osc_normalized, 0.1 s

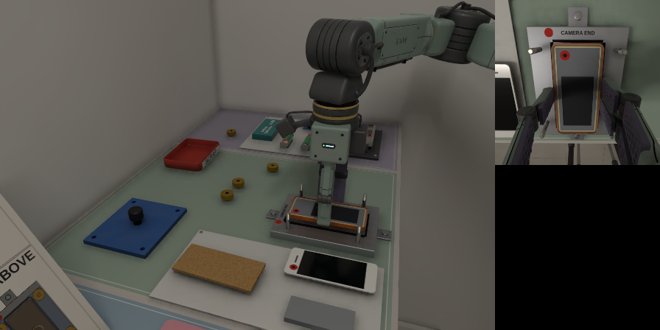R 681 6 864, 0 0 -100, -17 -99 0, 57. Camera 709 532 1204, 17 -87 -46, -98 -18 -3

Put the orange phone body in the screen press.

[0.000, 0.000, -0.009, 0.000, 0.000, 0.000, 0.20]
